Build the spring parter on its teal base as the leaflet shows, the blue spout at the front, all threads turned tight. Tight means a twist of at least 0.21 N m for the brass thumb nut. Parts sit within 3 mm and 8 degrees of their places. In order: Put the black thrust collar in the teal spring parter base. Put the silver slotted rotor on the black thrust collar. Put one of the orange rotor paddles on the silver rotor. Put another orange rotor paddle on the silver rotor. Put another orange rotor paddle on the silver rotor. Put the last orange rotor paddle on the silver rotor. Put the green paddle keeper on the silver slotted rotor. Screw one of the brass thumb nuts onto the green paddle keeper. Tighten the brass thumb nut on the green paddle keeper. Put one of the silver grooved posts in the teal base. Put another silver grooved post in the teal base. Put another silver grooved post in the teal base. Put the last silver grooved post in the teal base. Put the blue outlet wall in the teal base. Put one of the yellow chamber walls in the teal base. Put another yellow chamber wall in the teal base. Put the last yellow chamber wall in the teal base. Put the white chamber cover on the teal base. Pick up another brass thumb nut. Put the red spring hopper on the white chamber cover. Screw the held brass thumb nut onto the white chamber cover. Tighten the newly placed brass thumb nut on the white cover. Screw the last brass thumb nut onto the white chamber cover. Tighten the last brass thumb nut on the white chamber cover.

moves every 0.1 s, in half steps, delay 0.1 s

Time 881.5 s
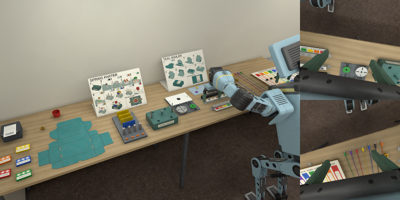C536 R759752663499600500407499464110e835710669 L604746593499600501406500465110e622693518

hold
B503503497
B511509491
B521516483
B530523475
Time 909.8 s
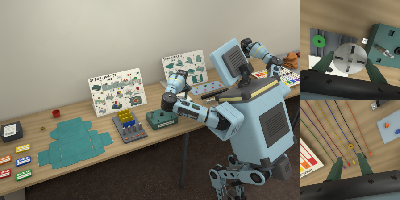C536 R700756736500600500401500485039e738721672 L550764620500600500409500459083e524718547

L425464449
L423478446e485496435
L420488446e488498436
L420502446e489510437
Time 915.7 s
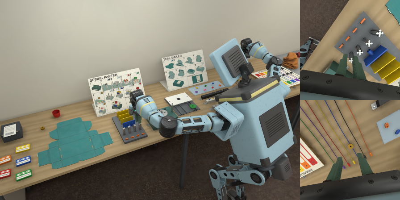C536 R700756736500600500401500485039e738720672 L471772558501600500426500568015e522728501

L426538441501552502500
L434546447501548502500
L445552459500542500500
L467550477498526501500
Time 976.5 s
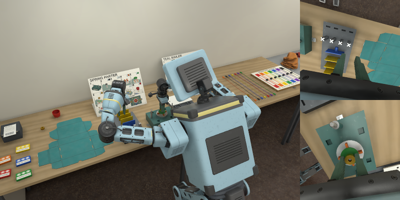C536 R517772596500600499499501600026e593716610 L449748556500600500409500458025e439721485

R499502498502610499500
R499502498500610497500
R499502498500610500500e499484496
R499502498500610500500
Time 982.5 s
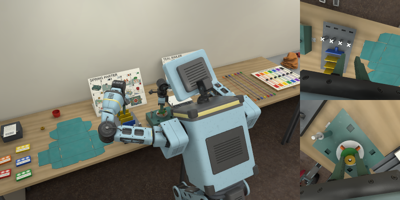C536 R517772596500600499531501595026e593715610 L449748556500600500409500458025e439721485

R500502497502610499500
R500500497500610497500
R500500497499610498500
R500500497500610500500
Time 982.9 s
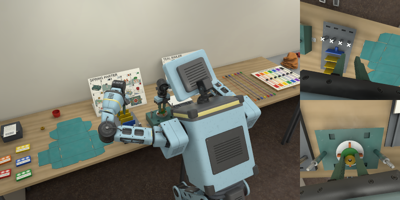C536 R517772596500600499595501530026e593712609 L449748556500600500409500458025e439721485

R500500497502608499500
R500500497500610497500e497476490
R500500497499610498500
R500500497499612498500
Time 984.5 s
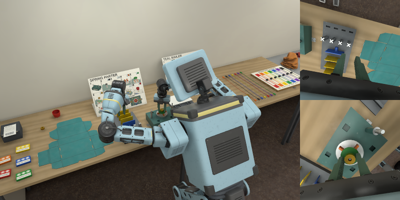C536 R517773596500600499600500505033e593711609 L449748556500600500409500458025e439721485

R500500500500390500500
R500500500500390500500
R499502498500388500500
R500500500498388501500e500510503
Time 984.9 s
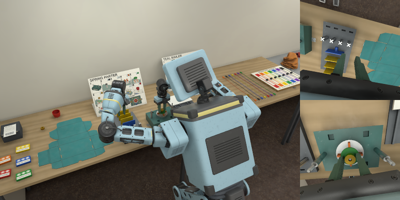C536 R517773596500600499570500571033e593715610 L449748556500600500409500458025e439721485

R500500500498390501500
R500500503500390503500
R500502500500390500500
R500500500500390500500
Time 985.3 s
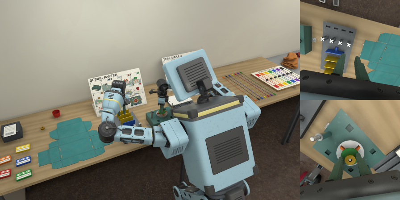C536 R517773596500600499495501600033e593717610 L449748556500600500409500458025e439721485

R499498498498390501500
R500500500498390501500
R500502500500390500500
R500500500500390500500
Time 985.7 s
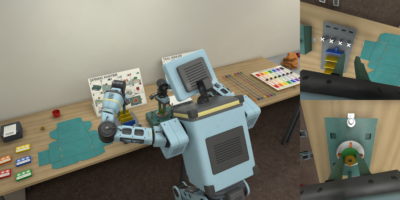C536 R517773596500600499416500555033e593720611 L449748556500600500409500458025e439721485

R500500500500390500500e497502500
R500500500498390501500
R500500500498390501500
R500500500500390500500
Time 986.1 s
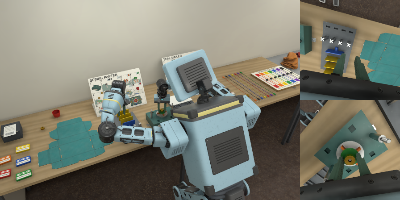C536 R517772596500600499401500484033e593721611 L449748556500600500409500458025e439721485

R500500500500390500500
R500500500500390500500
R500500500500390500500
R500500500500396500482
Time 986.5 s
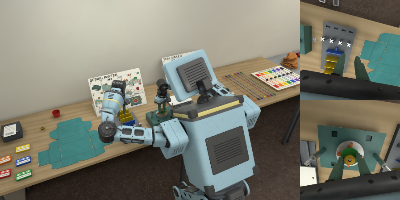C536 R517773596500600500446500416033e593723611 L449748556500600500409500458025e439721485

R500500500500438500500
R499500498498488501500
R499500498500542500500
R499500498500586500500e499490498
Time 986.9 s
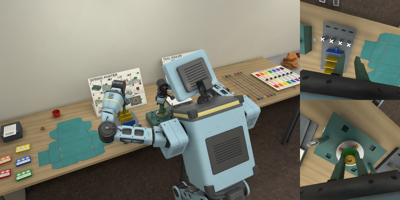C536 R517772596500600500457500410026e593724611 L449748556500600500409500458025e439721485

R499502498500606500500
R499502498500610500500
R499500498500610500500
R499500498500610500500
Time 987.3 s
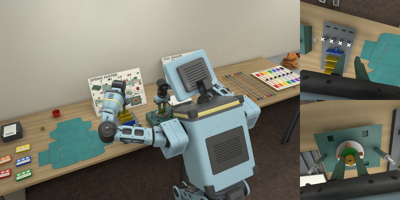C536 R517773596500600499405500469026e593722611 L449748556500600500409500458025e439721485

R499500498500610500500
R499500498500610500500e499488498
R499500498500612500500
R499500498502610499500
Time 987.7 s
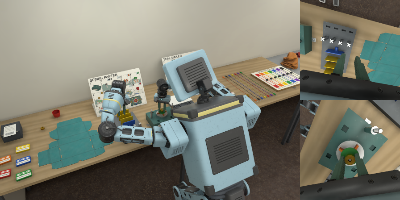C536 R517773596499600499420500560026e593720611 L449748556500600500409500458025e439721485

R499500498500610497500
R499500498499608498500
R499500498500610500500
R499502498500612500500e500486497
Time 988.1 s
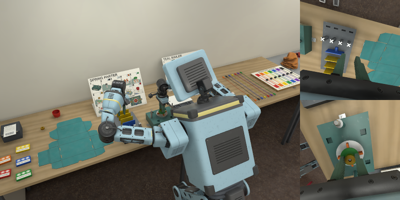C536 R517773596500600500479500598026e593718610 L449748556500600500409500458025e439721485

R499502498500612500500
R499502498500610500500
R499502498500608500500
R499502498500610500500
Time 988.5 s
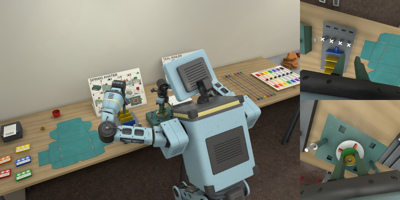C536 R517773596500600499559501581026e593715610 L449748556500600500409500458025e439721485

R499500498502612499500
R499500498502610499500e499478493
R499500498500608500500
R499500498499610498500
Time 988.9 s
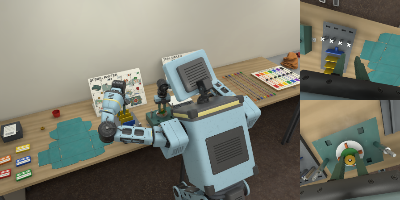C536 R517773596499600499600501510026e593712609 L449748556500600500409500458025e439721485

R499500498499610498500
R499500498502612499500
R499500498500610497500
R499500498499602498500
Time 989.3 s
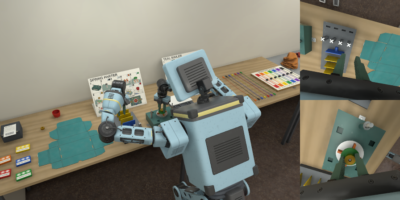C536 R517773596500600500574500433026e593708608 L449748556500600500409500458025e439721485

R499500498500564500500
R499500498500524500500
hold
hold
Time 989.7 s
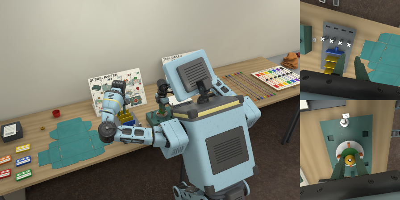C536 R517773596500600500551500414026e593707607 L449748556500600500409500458025e439721485

R499500498500454500510
R499500498500412500506
R500500500498398501500
R501500502498398501500
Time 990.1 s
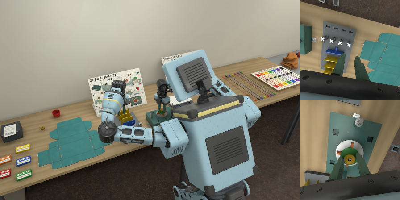C536 R516773596499600499592500460032e593710608 L449748556500600500409500458025e439721485

R501500502500398500500
R500500500500398500500
R500500500500398500500e498506501
R500502500500400500500
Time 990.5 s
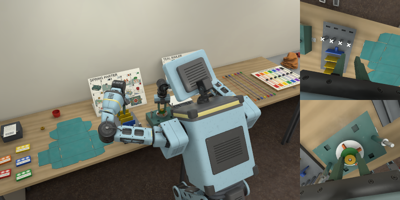C536 R517773596500600499596500526032e593713609 L449748556500600500409500458025e439721485

R500500500500398500500
R500500500498398501500
R500500500498398501500
R500502500500398500500
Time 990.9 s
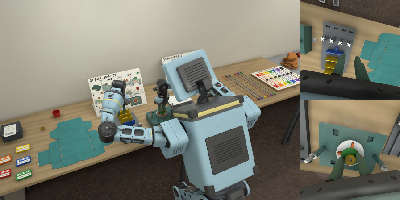C536 R517773596500600499551501586032e593716610 L449748556500600500409500458025e439721485

R500500500500398500500
R500500500498398501500
R500500500498398501500
R500500500500398500500
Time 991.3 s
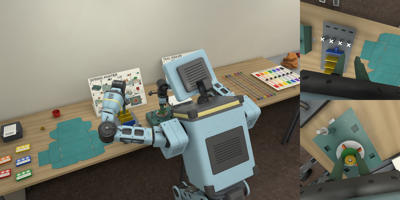C536 R517773596500600499476501597032e593719611 L449748556500600500409500458025e439721485

R500500500500398500500
R500500500498398501500
R500500500498398501500e501504502
R500500500500398500500
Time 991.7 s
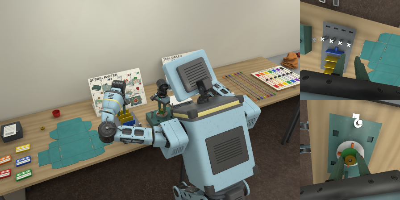C536 R517773596500600499410500543032e593720611 L449748556500600500409500458025e439721485

R500500500500398500500
R500500500500398500500
R500500500498398501500
R499500498498406501482
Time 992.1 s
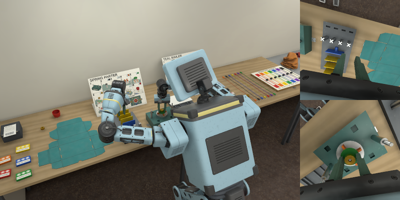C536 R517773596500600499403500477032e593722611 L449748556500600500409500458025e439721485

R500500500500442500500
R500500500500488500500
R499500498500542500500
R499500498500582500500
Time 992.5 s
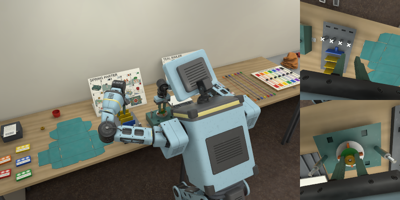C536 R517773596500600499406500466025e593722611 L449748556500600500409500458025e439721485

R500500500502600499500e502488499
R500500500502606499500
R500500500502606499500
R500500500502606499500
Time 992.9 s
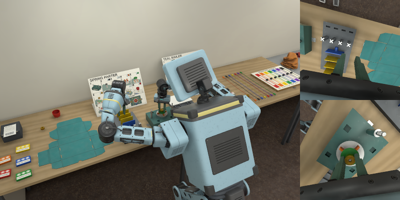C536 R517773596500600499414500551025e593721611 L449748556500600500409500458025e439721485

R500500500502606499500
R500500500502606499500
R500500500502606499500e496484495
R500500500500604497500
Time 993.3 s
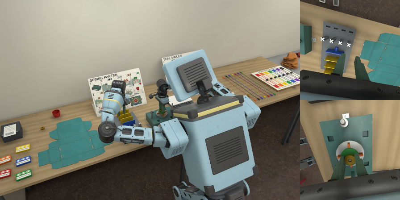C536 R517773596499600499467500594025e593718611 L449748556500600500409500458025e439721485

R502500499499606498500
R502500499500606500500
R500500497502606499500
R500500497502602499500
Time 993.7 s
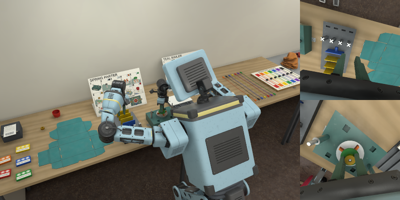C536 R517773596500600499546501589025e593716610 L449748556500600500409500458025e439721485

R500500497500582500500
R500500497499562498500
R500500497500552497500
R500500497500550500500e499484496
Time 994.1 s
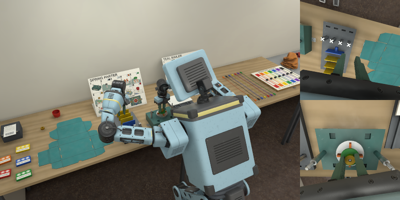C536 R517773596500600499584501554025e593715610 L449748556500600500409500458025e439721485

R500500497500550500500
R500500497500550497500
R500500497499548498500
R500500497500550500500
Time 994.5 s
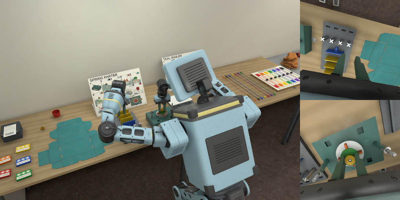C536 R517773596499600499598501519025e593712609 L449748556500600500409500458025e439721485

R500500497500550500500
R500500500500492500500
R500500500500470500500
hold
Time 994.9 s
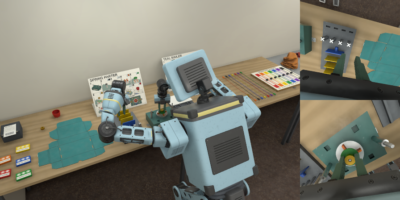C536 R517773596499600500599501513025e593712609 L449748556500600500409500458025e439721485

hold
hold
R500500500500510500500
R500500500500520500500
R500500500500516500500
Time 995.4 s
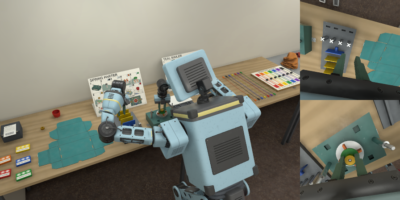C536 R517773596499600500600501509025e593712609 L449748556500600500409500458025e439721485

hold
hold
R500500500500512500500
R500500500500520500500
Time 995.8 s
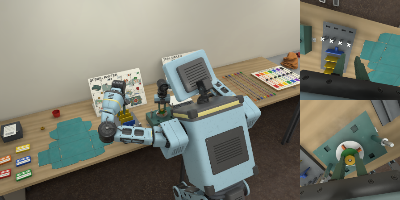C536 R517773596499600500600501504025e593712609 L449748556500600500409500458025e439721485

R500500500500516500500
hold
hold
R500500500500502500513
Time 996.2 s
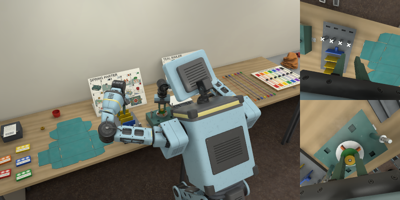C536 R517773596499600500600501495025e593712609 L449748556500600500409500458025e439721485

hold
hold
hold
hold
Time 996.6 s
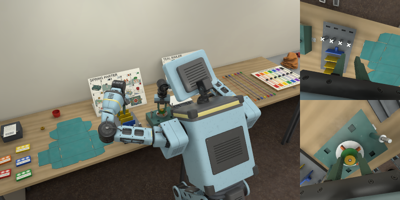C536 R517773596499600500600501495038e593712609 L449748556500600500409500458025e439721485

hold
R500476500500498500500 L504520502
R502452503500492500500 L505542504
R518438519500470500500 L504568502
R535436536500446500500 L501586502
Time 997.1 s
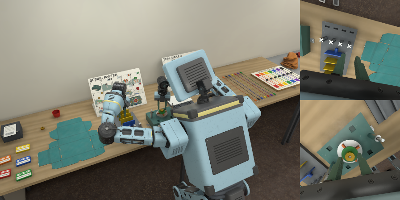C536 R518764598499600500600501505038e595708609 L450757557500600500409500458025e439724484

R550448555500438500500 L501590502
R561466566500436500522 L500584500
R567484570499436498500 L502562499
R568492571499436498500 L502540499
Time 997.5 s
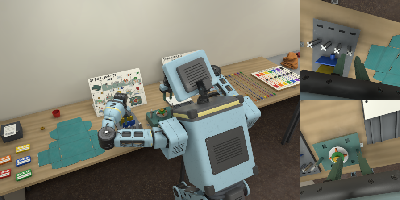C536 R531756612500600500586501551053e608707615 L450774557500600500409500458025e439729481

R566496573500434500500 L500518500
R566498573500434500500 L500504500
R568498571500436500500
R566498573500436500500e557508511
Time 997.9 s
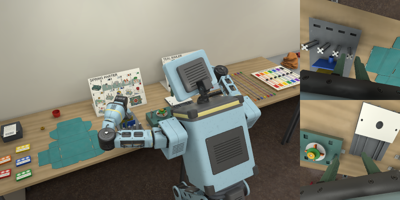C536 R545755628499600499551501586060e622711620 L450776557500600500409500458025e439730481

R566498573500436500500e552504508
R566498573500436500500
R566498573500434500500
R566498573500434500500
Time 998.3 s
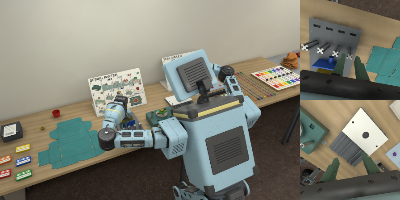C536 R560755645499600499505501600060e633713622 L450776557500600500409500458025e439730481

R563502568502438499500
R559504563502444499500
R543504545500458500500
R526506528500472500500
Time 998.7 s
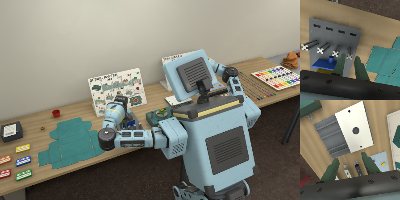C536 R573755659500600500463500593060e639715622 L450776557500600500409500458025e439730481

R511504514500486500500
hold
hold
hold
L500516503
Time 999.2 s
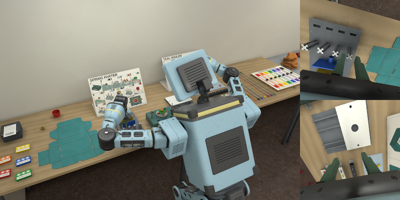C536 R573756660500600500459500591060e640715622 L450776557500600500409500458025e439730481

L500530503
L501532502
L500524500
L500514500
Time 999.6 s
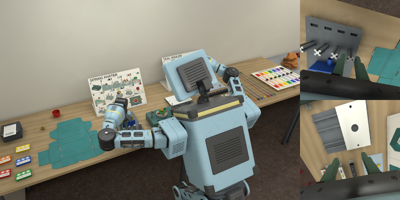C536 R573756660500600500460500591060e640715622 L450782557500600500409500458025e439731481

hold
hold
L500500500500500500481
hold
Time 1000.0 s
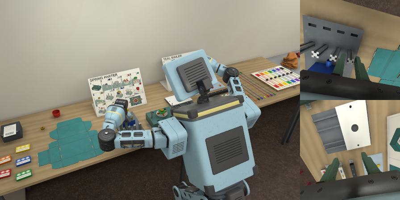C536 R573756660500600500460500591060e640715622 L450783557500600500409500458025e439732481

hold
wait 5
L499500498
hold
hold
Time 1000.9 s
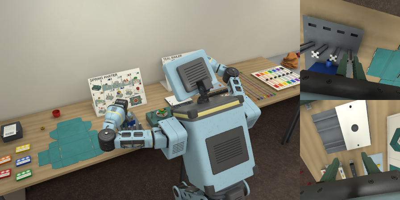C536 R573756660500600500460500591060e640715622 L450783557500600500409500458015e439732481

hold
L500476500
L500450500e499482506
L502424503e499476508
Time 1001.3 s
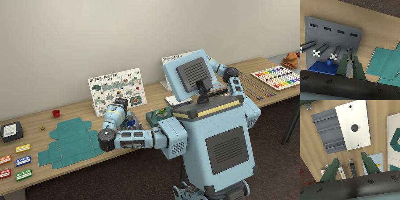C536 R573756660500600500460500591060e640715622 L450778557500600500409500458015e439730481

L508408507e503472520
L519404515
L534410527
L549426538
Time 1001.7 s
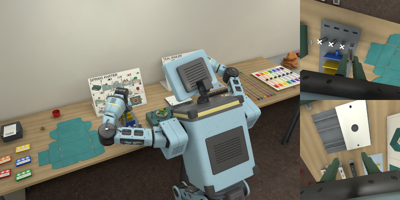C536 R573756660500600500460500591060e640715622 L455758560500600500409500458015e439724488

L561442549
L571460556e514466577
L577478560e520470581
L581490562e524478583
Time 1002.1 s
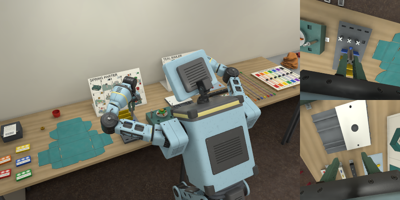C536 R573756660500600500460500591060e640715622 L472748574500600500409500458015e442717505

L581496562e528482582
L581498562e534484583
L579498560e538484579
L581498562500500500500e544482577
